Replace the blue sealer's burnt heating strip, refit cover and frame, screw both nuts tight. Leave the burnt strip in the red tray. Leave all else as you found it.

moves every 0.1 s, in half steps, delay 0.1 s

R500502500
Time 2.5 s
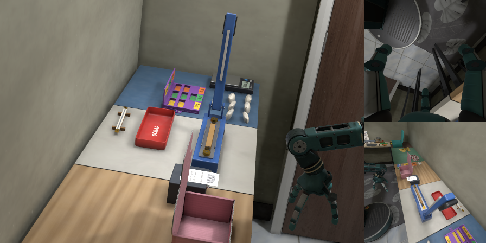C525 R623731601500600500401500517148t500416653i573542653m427542653e665647600

R497504499500494500500t500506500i495497500m505497500
R492504496498482501500t500512500i490494500m510494500
R486502490498462504500t500511500i490494500m510494500
R480500485499442506500t500509500i491495500m509495500
R477494480500430507500t500506500i491495500m509495500
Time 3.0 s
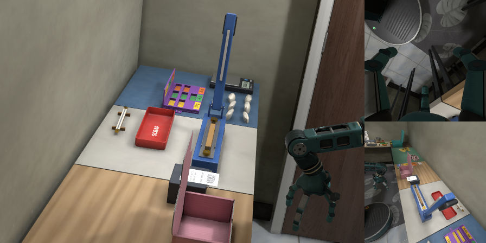C525 R620731599498600499401498489126t500429653i562536653m438536653e663647599

R475486478500424507500t500505500i491495500m509495500
R477474477500422507500t500505500i491495500m509495500
R479464476502422506500t500507500i491495500m509495500
R480452475502422503500t500508500i491495500m509495500
R482444474502422503500t500508500i490494500m510494500
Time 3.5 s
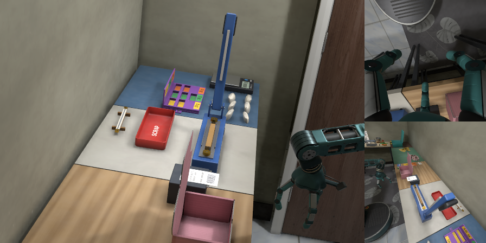C525 R613722593494600496434493425098t500439653i548528653m452528653e667647595

R483436471504422502500t500508500i490494500m510494500
R484428470506422501500t500508500i490494500m510494500
R485422467506422501500t500508500i490494500m510494500
R485418467504420499500t500508500i489494500m511494500
R484420465505422497500t500511500i489494500m511494500
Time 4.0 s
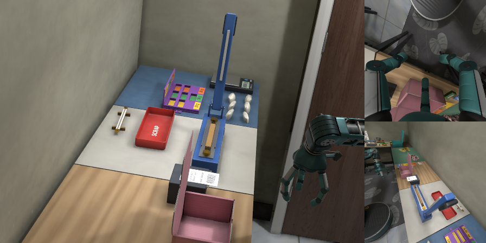C525 R609701584496600497503497400067t500451653i533519653m467519653e672648594

R484422465507426496500t500512500i489493500m511493500
R487438470505440497500t500513500i495497500m505497500
R493460478503458498500t500513499i494497499m506497499
R494480487502478499500t500513499
R497494495502492499500t500506498i490494497m510494497
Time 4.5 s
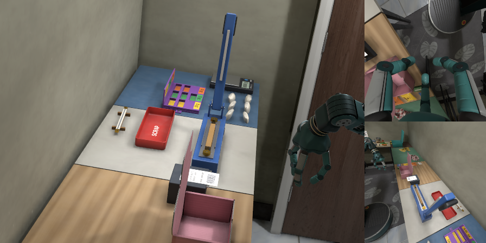C525 R606686578500600500549500413038t500471652i523513652m477513652e671648592

Rt500517492i475485486m525485486
Rt500502501i501500501m500500501
Rt500510497i491495495m509495495
Rt500494504i513508506m487508506
hold
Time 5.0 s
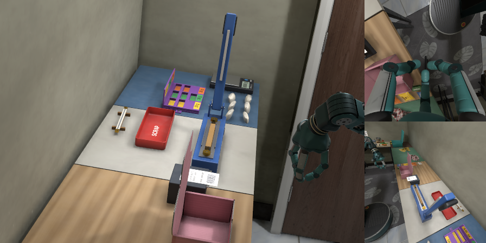C525 R606686577500600501550501413012t500482649i511506648m489506648e670648592

R500504500t500494503
R500506500i505503502m495503502
hold
hold
hold
B500500497
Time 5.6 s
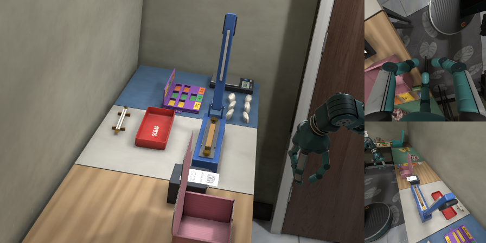C525 R606686577500600501549501413032t500476652i521512652m479512652e671648592

B500500490
B500500479
B500500468
B500500459
R500502503 B500500451
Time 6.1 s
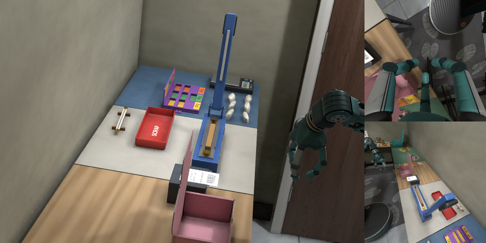C525 R605686586500600501541501409032t500476652i521512652m479512652e670648595

B500500443
B500500436
B500500431
B500500427
B500500423
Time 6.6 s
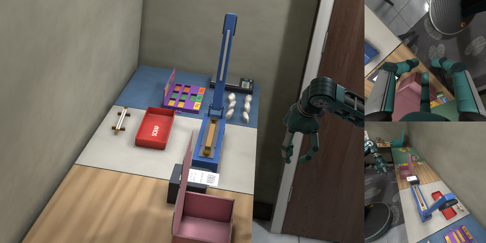C525 R605686612500600501518500402032t500476652i521512652m479512652e671648603

B500500421
B500500420
B500500421
B499501422
R499500491500500500500 B499501426
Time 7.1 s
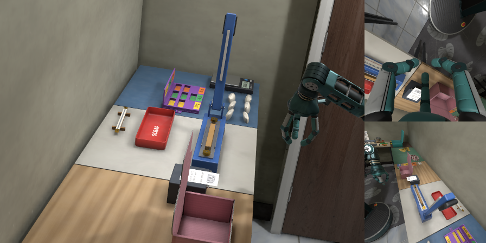C525 R615686642500600500488500401032t500476652i521512652m479512652e675648613

B500501432
B500501439
B500501446
R494502487 B500501454
B501501463
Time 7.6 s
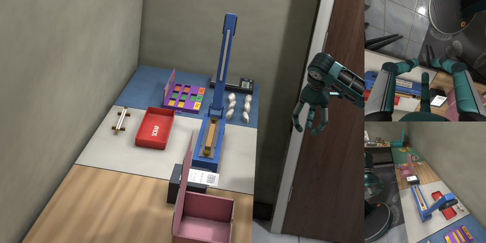C525 R628686660500600500466500406032t500476652i521512652m479512652e679648618

B500501473
R495502492 B500501483
R495502492
B506501505
B516501518
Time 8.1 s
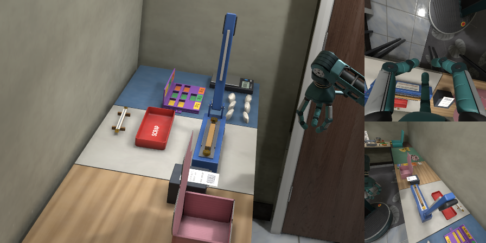C525 R630686663500600500461500408032t500476652i521512652m479512652e679648620

B528502530
B539502539
B548503547
R503506521 B556503557
B561504564
